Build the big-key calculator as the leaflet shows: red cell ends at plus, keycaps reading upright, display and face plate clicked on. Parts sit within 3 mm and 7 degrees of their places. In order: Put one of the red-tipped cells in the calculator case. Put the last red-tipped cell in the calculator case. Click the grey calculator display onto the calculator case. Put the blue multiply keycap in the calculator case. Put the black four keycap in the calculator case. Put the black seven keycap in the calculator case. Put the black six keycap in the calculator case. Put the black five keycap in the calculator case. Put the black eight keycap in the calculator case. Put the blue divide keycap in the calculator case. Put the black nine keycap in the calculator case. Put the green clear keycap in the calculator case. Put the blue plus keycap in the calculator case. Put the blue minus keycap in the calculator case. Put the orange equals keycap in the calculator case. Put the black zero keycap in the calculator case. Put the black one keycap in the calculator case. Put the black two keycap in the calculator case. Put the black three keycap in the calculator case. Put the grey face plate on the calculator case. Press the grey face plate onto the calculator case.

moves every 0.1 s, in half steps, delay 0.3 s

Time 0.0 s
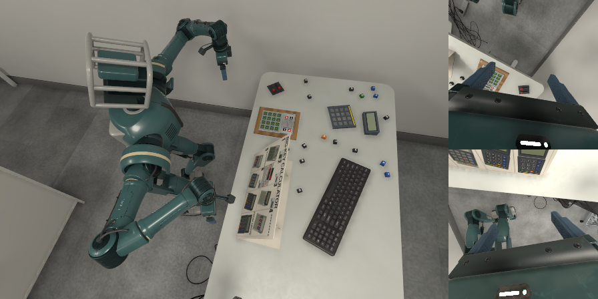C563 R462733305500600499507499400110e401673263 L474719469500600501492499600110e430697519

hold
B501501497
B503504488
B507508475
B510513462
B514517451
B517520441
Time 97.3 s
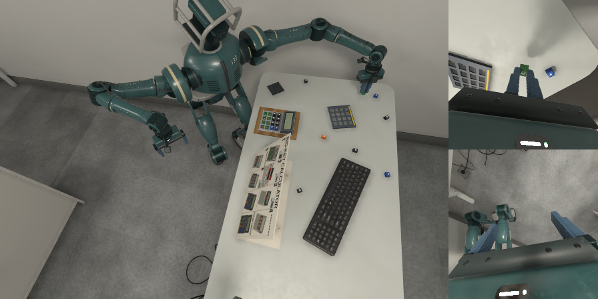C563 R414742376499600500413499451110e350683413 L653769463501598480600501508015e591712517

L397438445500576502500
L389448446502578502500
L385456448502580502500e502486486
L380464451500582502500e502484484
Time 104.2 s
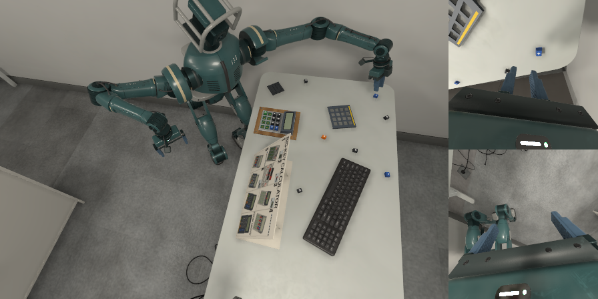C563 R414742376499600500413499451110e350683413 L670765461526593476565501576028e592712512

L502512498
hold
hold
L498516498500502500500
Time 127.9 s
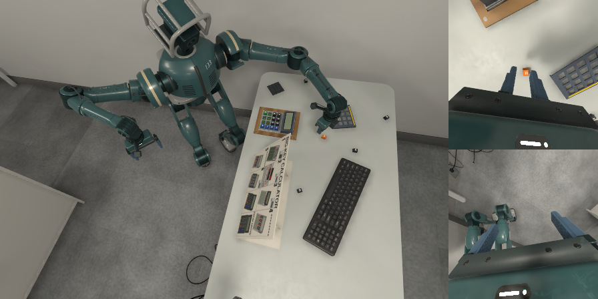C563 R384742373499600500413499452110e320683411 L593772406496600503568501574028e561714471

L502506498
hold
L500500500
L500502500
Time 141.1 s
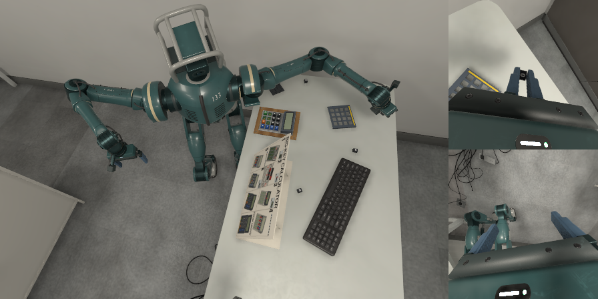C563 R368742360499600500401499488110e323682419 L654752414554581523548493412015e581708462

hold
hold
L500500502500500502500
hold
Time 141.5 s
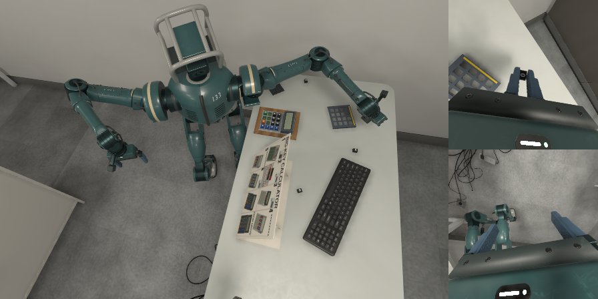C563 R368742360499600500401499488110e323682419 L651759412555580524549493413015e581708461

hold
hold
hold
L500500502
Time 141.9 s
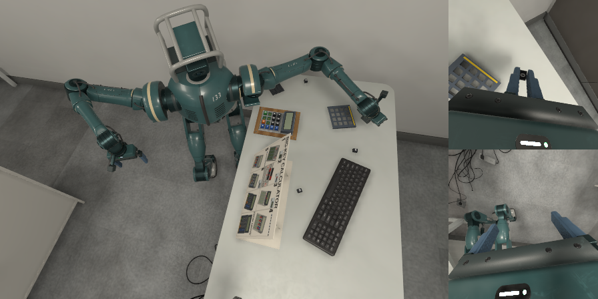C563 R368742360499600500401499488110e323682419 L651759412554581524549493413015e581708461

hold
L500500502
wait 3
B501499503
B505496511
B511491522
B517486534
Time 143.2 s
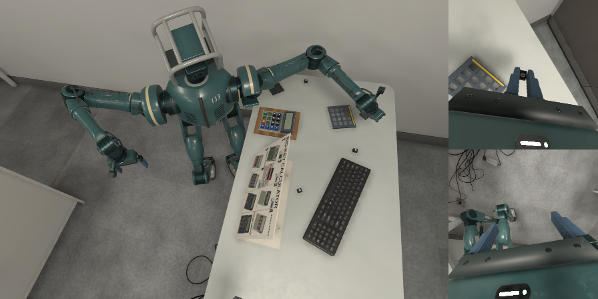C563 R371742348499600500402499481110e321682400 L649759422552581528555493417015e574708467

B540472576
B543471580
B544470581
B543470581
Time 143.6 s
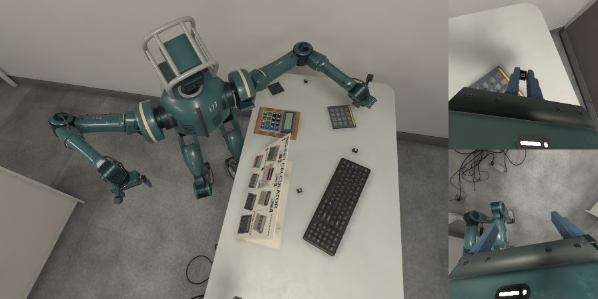C563 R381742320499600500407499463110e323682359 L641759444546581537570493429015e558708474

B542471580
B540472577
L500502500 B538474572
B534476565
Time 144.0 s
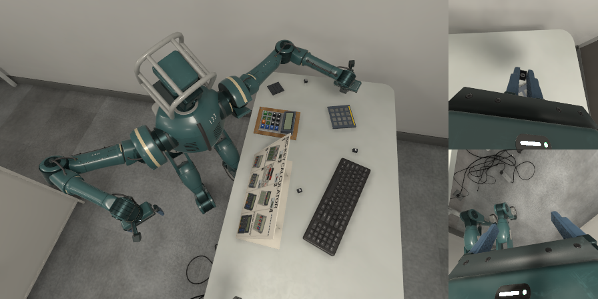C563 R402742287499600500419499442110e336682311 L625759468536581547585493447015e538708479

B530479557
B525482548
B519485538
B513490526
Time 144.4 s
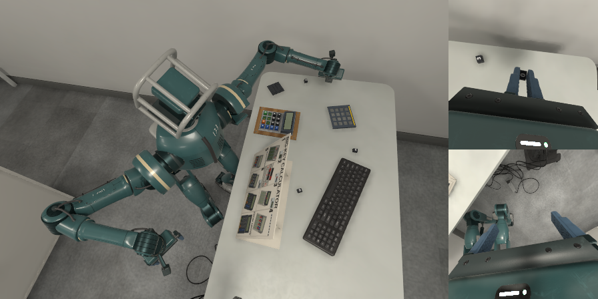C563 R426742263499600500432499427110e355682276 L608759486526581553594493465015e521708479

B507494514
hold
hold
hold
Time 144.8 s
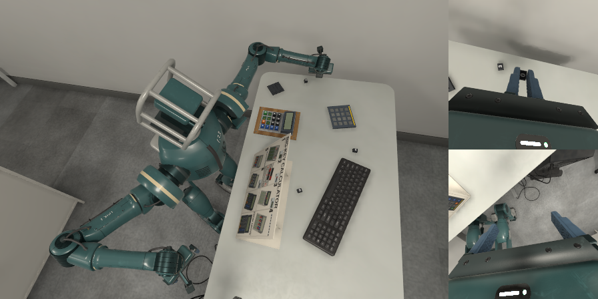C563 R439742254499600500440499420110e366682262 L598759494520581556597493475015e513708478

hold
hold
L491488493500486500500
L480476485500470500500
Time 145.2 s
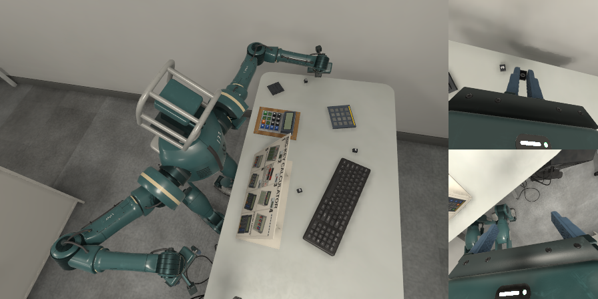C563 R439742254499600500440499420110e365682262 L597759494520581556597493475015e513708478

L459472465498448502500
L439476450498430502500
L429484438498424502500
L427492438498426502500
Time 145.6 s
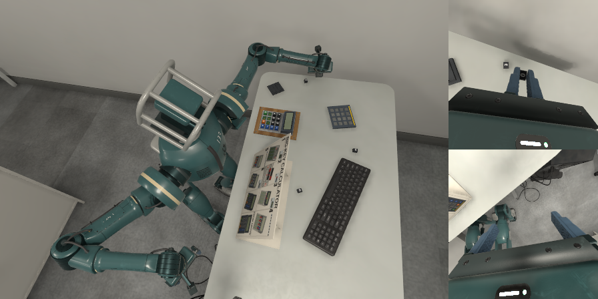C563 R439742254499600500440499420110e365682262 L593755490508581558600493496015e516708477

L430498442498434502500e513492492
L441502452498444502500e507474493
L450506460498452502500e503460494
L453506462498456502500e501468496
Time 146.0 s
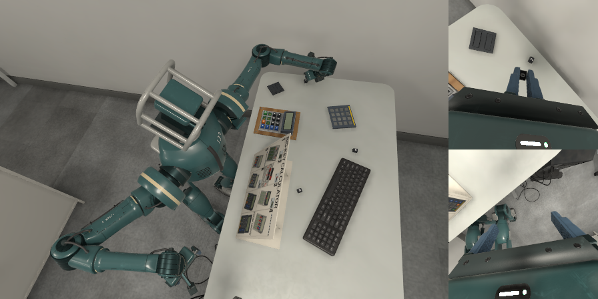C563 R439742253499600500440499420110e365682262 L578753478479582554589494545015e520708475

L452504460496454501500e494472499
L435508447496438501500e486466502
L417514434496420501500e480450501
L408518427496408499500e468432499
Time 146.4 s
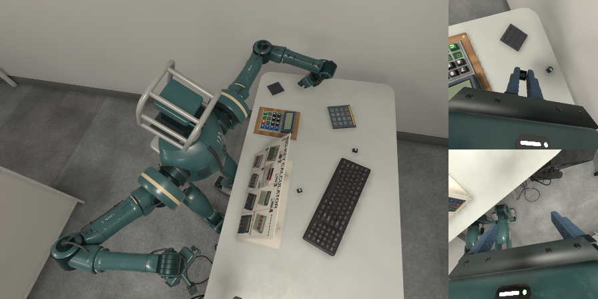C563 R439742254499600500440499420110e365682262 L568754470463582543570495572015e520701474

L410520429496406499500e458426497
L416522432496406497500
L421526437496406497500
L424528444496406497500e423468512
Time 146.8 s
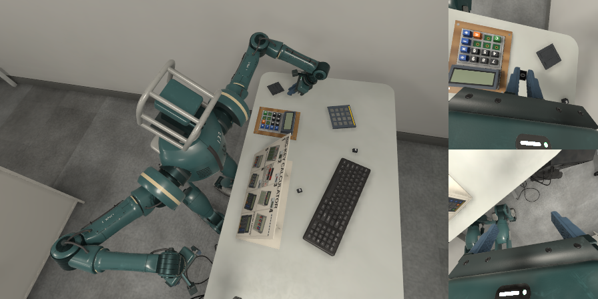C563 R439742254499600500440499420110e365683262 L550757456446583513517496598015e514688474

L429530450498406498500e413472511
L434532457499408496500
L440534466499410496500
L451534474499412496500
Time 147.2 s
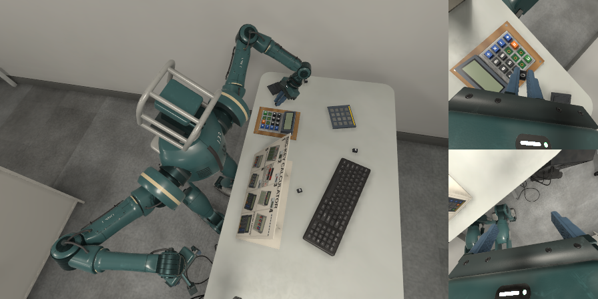C563 R439742253499600500440499420110e365682262 L534763444451584476452497588015e499680476

L462532484500420498500
L475524490500438498500
L486516496500458498500
L496508499500478498500
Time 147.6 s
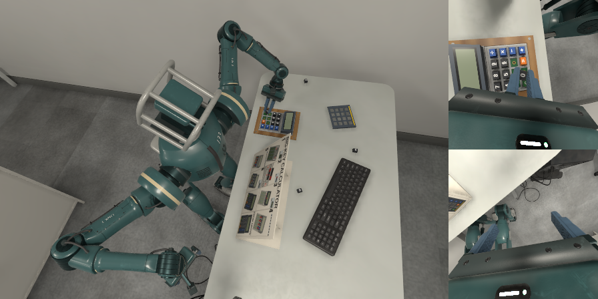C563 R439742254499600500440499420110e365683262 L524770438476585453410499543015e482674475

hold
hold
hold
hold
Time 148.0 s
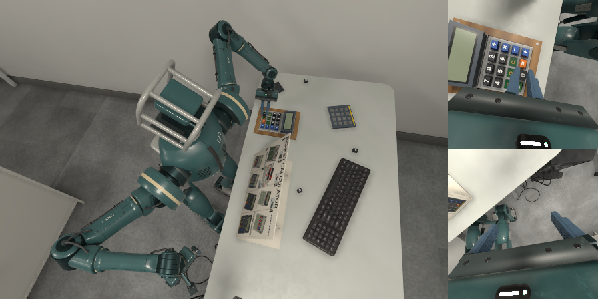C563 R439742254499600500440499420110e365683262 L522773438487585449403500524015e476673474

L500502500
hold
L502500500
hold
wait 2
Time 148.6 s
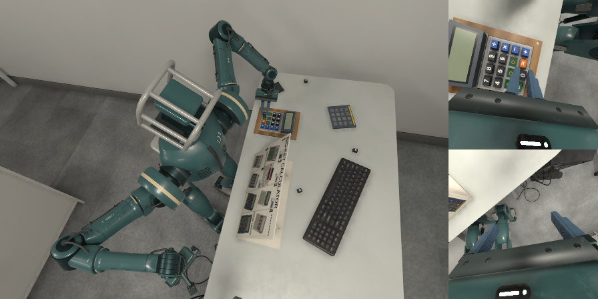C563 R439742253499600500440499420110e365683262 L522773438487585449403500525015e477673474

L500516500
L500530500500502502500
L500532500
L500526500
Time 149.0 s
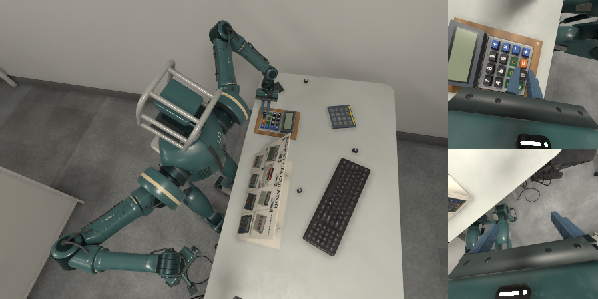C563 R439742253499600500440499420110e365683262 L522774438487585450403500525015e477674474

L500518498
L500510500500500500506
L500504500
hold
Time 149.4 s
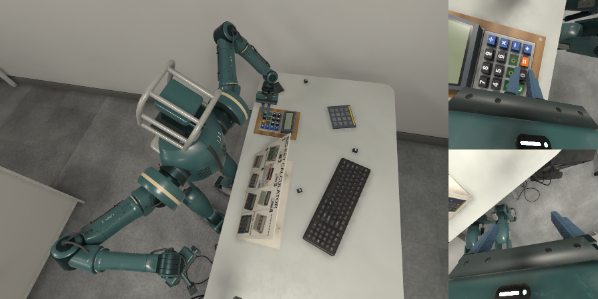C563 R439742253499600500440499420110e365683262 L522779437486585449403499526015e482677476

hold
L500498500
L500484500
L502466498502504498511
L518456491504528499500
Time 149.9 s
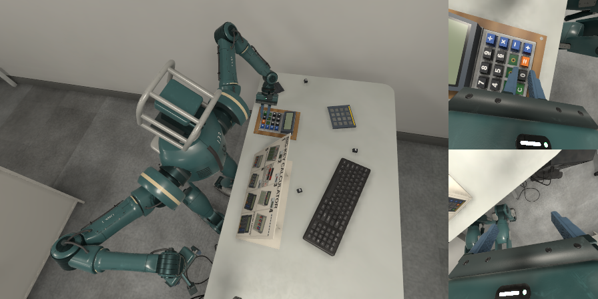C563 R439742254499600500440499420110e365683262 L522780437486585449403499526021e482677476

L538456480505556497500
L564466467505576497500
L584472456507584495500
L597480450507586493500
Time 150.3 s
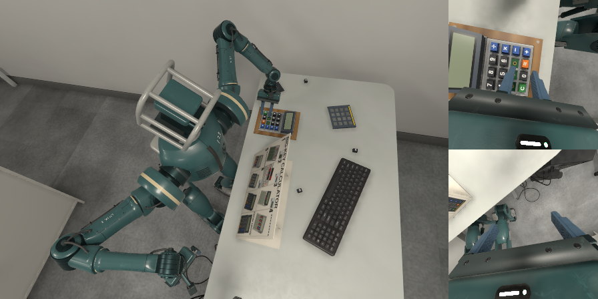C563 R439742253499600500440499420110e365683262 L526772436478587455410500544032e485674475

L603486447506586491500
L607492448502584490500
L610494446502582490500
L612498447502582490500
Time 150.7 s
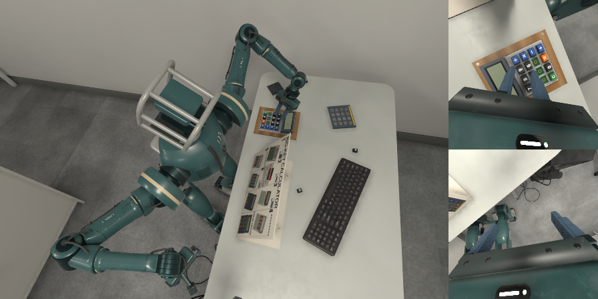C563 R439742253499600500440499420110e365683262 L545767426461590479452499588032e510685474

L612500447500580490500
L603500451500572490500e590622419
L590500457499562492500e572576418
L587502459497562491500e561530422
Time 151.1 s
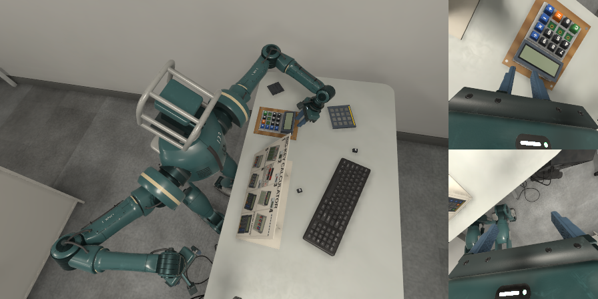C563 R439742254499600500440499420110e365683262 L568766415462592503509501600032e535713465

L600504453496570489500e565508411
L614504447496580489500e562494402
L620506444496584489500e552490401
L620508444493586491500e544490398
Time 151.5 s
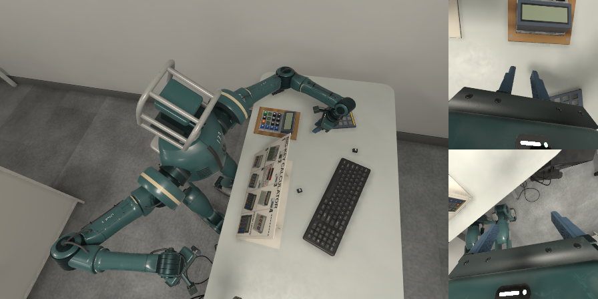C563 R439742254499600500440499420110e365683262 L587766406471594516553502585032e548723447

L618514444491588491500e536492398
L614518447491588493500e525488403
L600522455491582494500
L581526462493574495500
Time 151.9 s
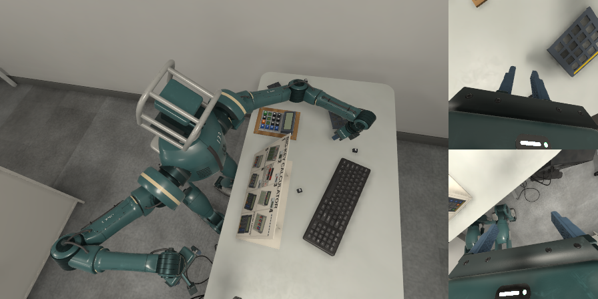C563 R439742253499600500440499420110e365683262 L611768393487596524592503539032e558721424

L554528476495556495500
L532526489497536495500
L516516499
hold
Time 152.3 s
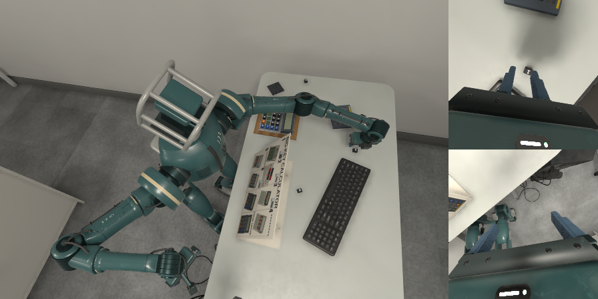C563 R439742253499600500440499420110e365683262 L627774385500598521599503489032e560720408

hold
hold
hold
L500514500500502500500
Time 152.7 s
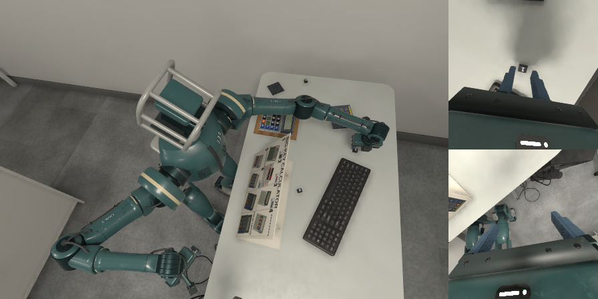C563 R439742253499600500440499420110e365683262 L629776384502598520598501482032e560721407

L500528500500504500500
L500532500
L500524502498502500500
L500516500
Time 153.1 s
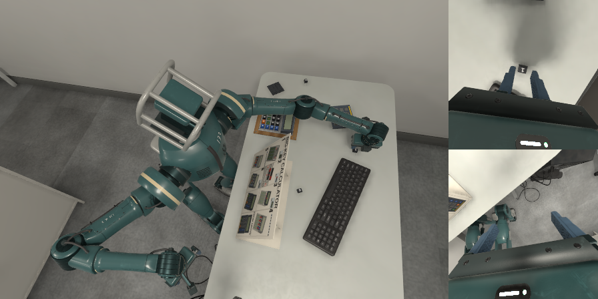C563 R439742253499600500440499420110e365683262 L629779384503598520598501481032e560722407

L502510500500500500484
hold
L500502500
hold
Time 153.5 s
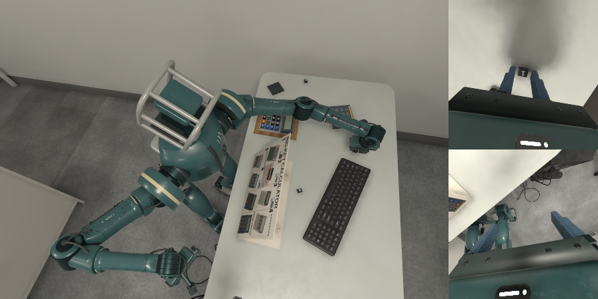C563 R439742254499600500440499420110e365683262 L629783384503598519598501480032e560724406

L500498500
L498480502500498500500
L491460505500494500500
L467448519500480500500
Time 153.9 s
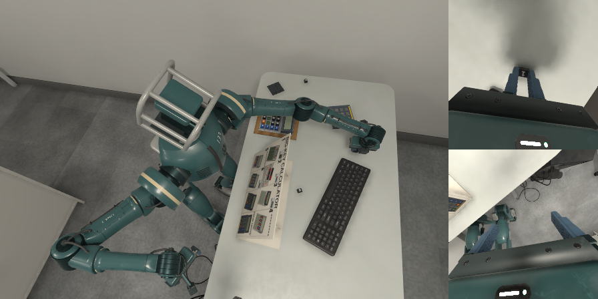C563 R439742253499600500440499420110e365683262 L629783384503598520598501480019e560724406

L438446537500464500500
L412454555500454502500
L397466563498454502500e469490623
L390476566499454504500
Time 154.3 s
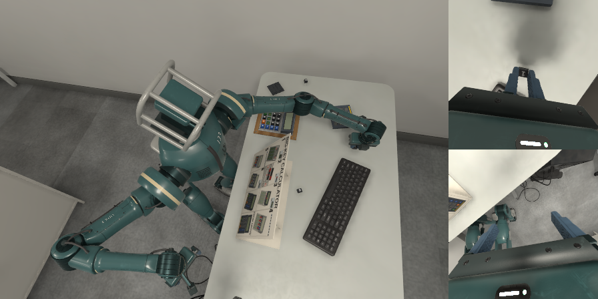C563 R439742253499600500440499420110e365683262 L622773388501598520600500494019e559722418

L388482567499454504500
L389486566499456504500
L389490566500456502500
L389492566499456504500
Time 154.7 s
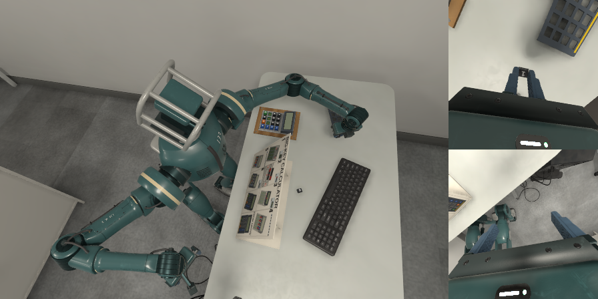C563 R439742253499600500440499420110e365683262 L601767402495598519597500526019e551720443

L389494566499456504500
L388498567499458504500
L388500567500458502500e402446572
L389500566500456502500e393446562
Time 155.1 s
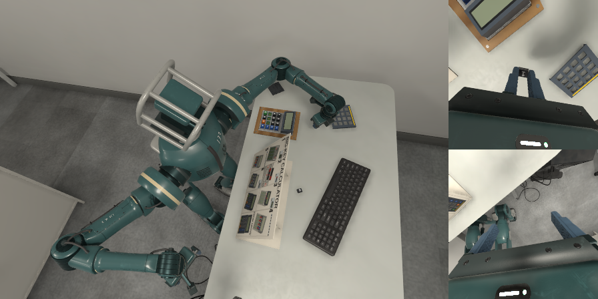C563 R439742253499600500440499420110e365683262 L579765415489598517584500554019e536712463

L389502564498454502500
L389508566500454502500
L391512564500454502500
L400518559500454502500e378456517
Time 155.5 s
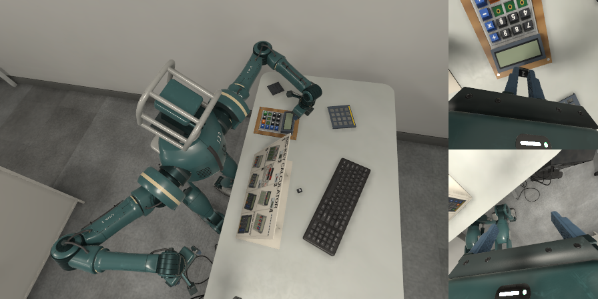C563 R439742254499600500440499420110e365683262 L556765429485598513564499577019e514701477

L411524551500456502500e394470508
L438530537500466500500
L462530522500476500500
L484520512500486502500
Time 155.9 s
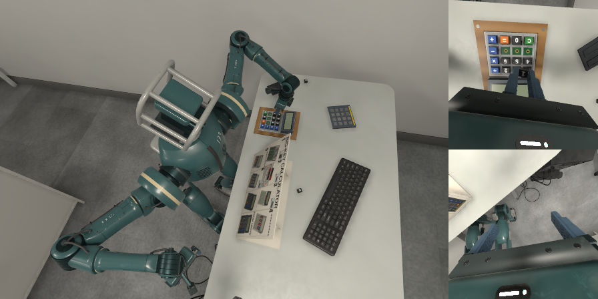C563 R439742254499600500440499420110e365683262 L535769442481598507536500593019e489691481

L495508503
hold
hold
L502514500502500498500
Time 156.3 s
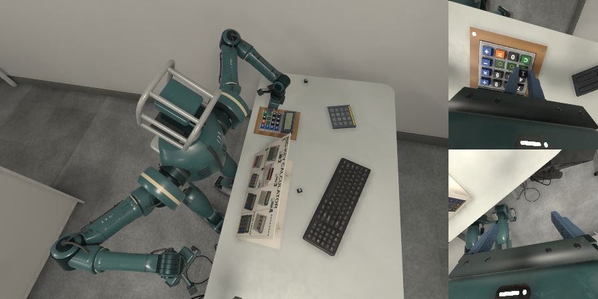C563 R439742254499600500440499420110e365683262 L530773445480598505524500597019e485690481

L502528502
L502532500
L500526500
L500518500
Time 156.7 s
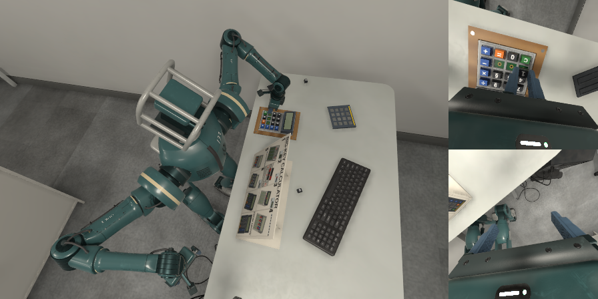C563 R439742253499600500440499420110e365683262 L530776445480598506524499597019e486690481

L500510500500500500514
L500504500500500500506
L500502500
hold
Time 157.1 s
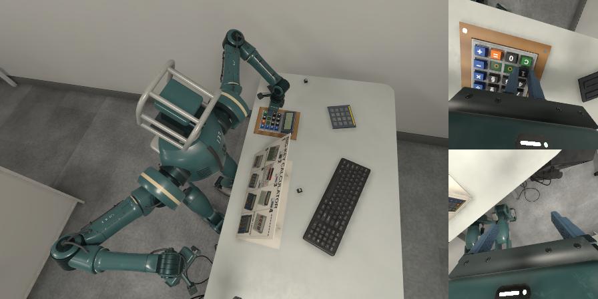C563 R439742253499600500440499420110e365683262 L530780445480598506524499597020e488691481

L500498500
L500482500
L507464497500500500503e486500500
L533450485e510508502
L562446469e548520502
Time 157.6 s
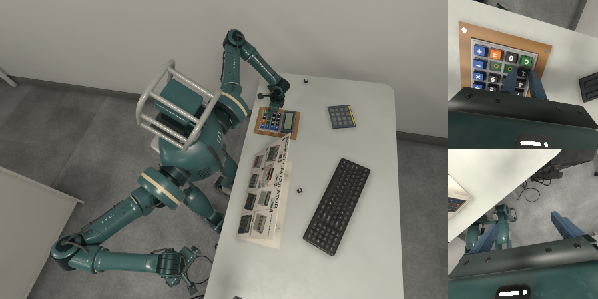C563 R439742254499600500440499420110e365683262 L530780445480598506524499597025e488690481

L587454451500498500500e585526497
L597466436500496500500e611536487
L597476422500492500500e621546476
L593480411500486500500e623554465
